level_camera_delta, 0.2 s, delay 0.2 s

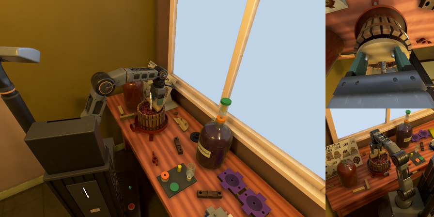R -29 642 922, -11 99 -7, 51 0 -86, 69. Base. Camera 874, 1 61 79, 100 -2 0

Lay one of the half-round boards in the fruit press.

R500504498499499501490 B500500500
